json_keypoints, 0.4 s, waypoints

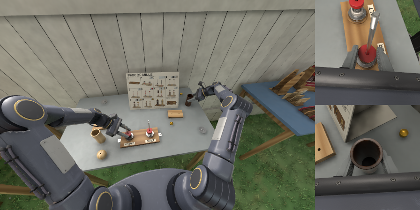R 653 -386 75, 35 61 -71, 87 -50 0, 51. L 408 127 77, -18 -68 -71, -97 26 0, 38. Base. Camera 52 -13 697, 67 -11 -73, -15 -99 0
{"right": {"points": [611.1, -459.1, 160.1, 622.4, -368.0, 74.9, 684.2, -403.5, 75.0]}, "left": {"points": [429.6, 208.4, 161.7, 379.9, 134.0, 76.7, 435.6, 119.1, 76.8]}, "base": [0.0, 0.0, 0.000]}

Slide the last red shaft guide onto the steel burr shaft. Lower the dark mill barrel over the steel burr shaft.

{"right": {"points": [610.9, -459.2, 172.5, 626.4, -370.6, 87.3, 679.7, -401.1, 87.4]}, "left": {"points": [429.5, 207.9, 162.2, 373.6, 135.3, 77.1, 441.9, 117.0, 77.2]}, "base": [0.2, 0.1, 0.000]}
